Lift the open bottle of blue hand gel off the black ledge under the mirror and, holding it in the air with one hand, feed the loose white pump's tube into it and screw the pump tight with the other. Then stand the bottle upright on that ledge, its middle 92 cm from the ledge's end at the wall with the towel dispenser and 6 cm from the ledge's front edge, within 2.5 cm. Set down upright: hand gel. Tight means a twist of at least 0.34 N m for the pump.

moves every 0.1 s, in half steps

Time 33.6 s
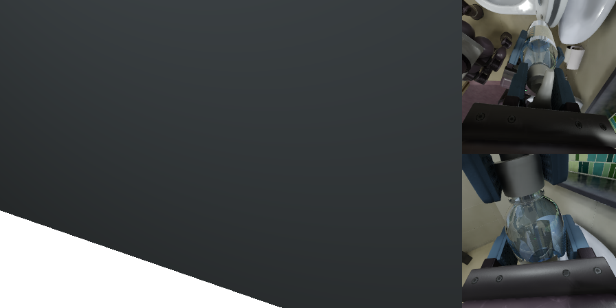C534 R544711502564500423423502436061e430697552 L542695504500600500435500424032e601635564

L500502500502606501500
L500500500500606500500
L498500499500606500500
L498500499502604501500
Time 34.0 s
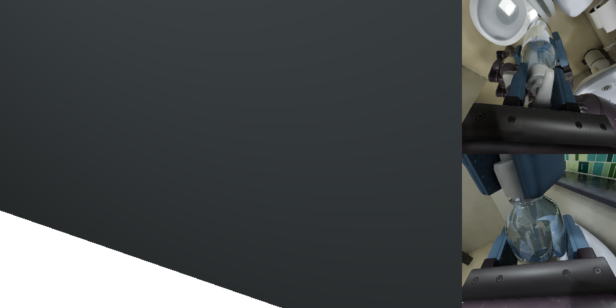C534 R544711502564500423423502436061e430697552 L542695504500600500400500493032e603638563

L498502499502604501500
L498500499500606500500
L497500500500606500500
L497500500500606500500
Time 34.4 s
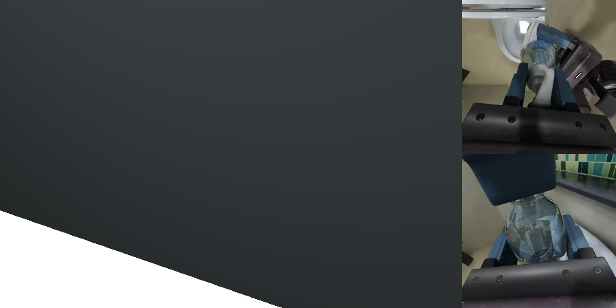C534 R544711502564499423423503436061e430697552 L542695504500600500425500566032e605642563

L497500500500606500500
L497500500500606500500
L496500499500606500500
L496500499500606500500e496504499
